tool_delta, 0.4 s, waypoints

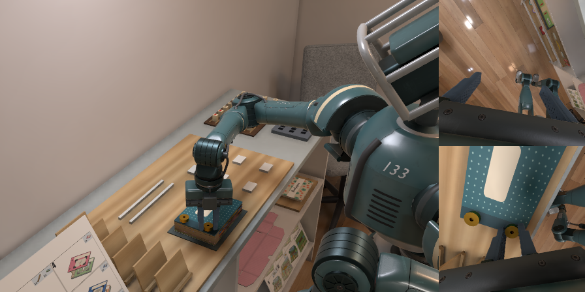R -10 761 943, 0 100 0, 100 0 9, 24. L 141 562 377, 0 100 0, -28 0 96, 110. Base. Camera 827, 1 49 87, 100 -2 0

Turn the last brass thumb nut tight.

R499500499500500500515 L500500500 B500500500
